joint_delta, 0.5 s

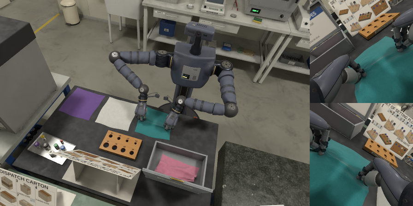R joints 101 79 -124 137 -146 53 -94, 430 -264 817, 5 15 -99, 100 -8 4, 0, tips 13 50 122, 21 46 124, 6 53 126, -13 47 122, -28 49 109. L joints 82 11 -99 111 38 -75 98, 454 -106 818, 0 -16 -99, -97 24 -4, 0, tips 12 -54 120, 21 -44 123, 3 -58 126, -13 -47 122, -28 -49 109. Torso joints 594. Base. Camera 1234 -109 2005, -63 -7 -77, -19 98 6

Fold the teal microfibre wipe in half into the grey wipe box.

R516509512509533510479500t508537475i497478487m499486492r500500500l500501500 L510502513506516491494501t509469478i497520488m502515493r500500500l500500500 B500500500
